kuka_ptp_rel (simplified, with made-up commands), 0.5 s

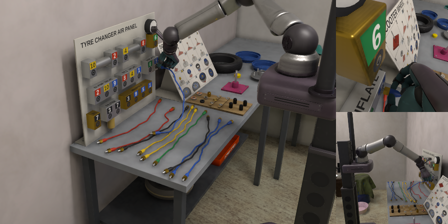R joints 37 72 52 77 76 -59 -29, 705 -157 992, 46 15 -87, -2 -98 -17, 1, tips 17 35 107, 19 57 108, 6 45 62, -10 42 56, -22 41 51. Torso joints 844. Base. Camera -173 1310 1616, 44 -78 -45, -87 -50 1

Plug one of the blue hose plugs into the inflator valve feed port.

PTP_REL {A1 -0.72, A2 0.59, A3 -0.04, A4 -1.64, A5 0.41, A6 -0.01, A7 -0.92}
GRIP(0.3)
SET_base({forward -0.3, left 0.0, turn_left -0.01})
